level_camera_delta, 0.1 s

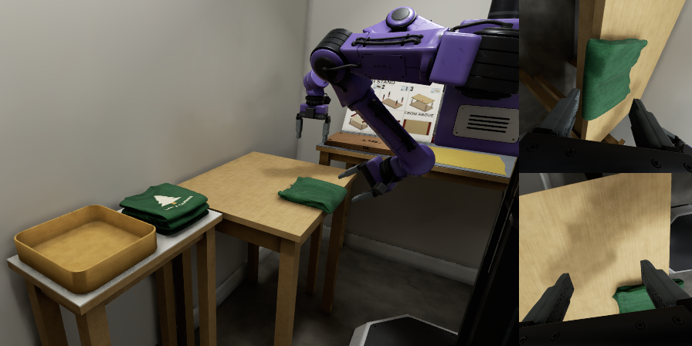R 208 279 1189, 1 100 0, 87 0 -50, 94. L 285 356 886, -57 60 56, -53 -79 31, 70. Base. Camera 1149, 1 34 94, 100 -4 0

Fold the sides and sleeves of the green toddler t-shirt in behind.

R499500507500500500500 L514517503509501516500 B500500500
